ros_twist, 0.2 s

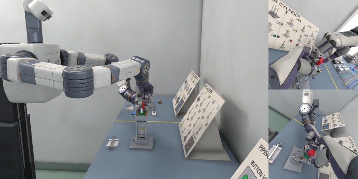R 560 1 211, 0 -1 -100, 15 99 -1, 35, tips 15 22 124, 24 72 126, 7 72 126, -10 41 66, -22 39 59. L 561 12 179, 0 -95 -31, -100 0 0, 2, tips 17 -35 124, 17 -59 125, 7 -45 62, -10 -43 56, -22 -42 51. Base. Camera 644 -1139 517, -10 97 -20, 99 10 -1

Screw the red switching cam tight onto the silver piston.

right_twist: {linear: {x: 0.000, y: 0.000, z: 0.000}, angular: {x: 0.02, y: -0.01, z: 1.56}}
right_gripper: {position: 0.036}
right_thumb: {thumb_x: 0.000, thumb_y: 0.000, thumb_z: 0.000}
right_index: {index_x: 0.000, index_y: 0.000, index_z: 0.000}
right_middle: {middle_x: 0.000, middle_y: 0.000, middle_z: 0.000}
right_ring: {ring_x: 0.000, ring_y: 0.000, ring_z: 0.000}
right_little: {little_x: 0.000, little_y: 0.000, little_z: 0.000}
left_twist: {linear: {x: 0.000, y: 0.000, z: 0.000}, angular: {x: 0.00, y: 0.00, z: 0.00}}
left_gripper: {position: 0.000}
left_thumb: {thumb_x: 0.000, thumb_y: 0.000, thumb_z: 0.000}
left_index: {index_x: 0.000, index_y: 0.000, index_z: 0.000}
left_middle: {middle_x: 0.000, middle_y: 0.000, middle_z: 0.000}
left_ring: {ring_x: 0.000, ring_y: 0.000, ring_z: 0.000}
left_little: {little_x: 0.000, little_y: 0.000, little_z: 0.000}
cmd_vel: {linear: {x: 0.000, y: 0.000}, angular: {z: 0.00}}
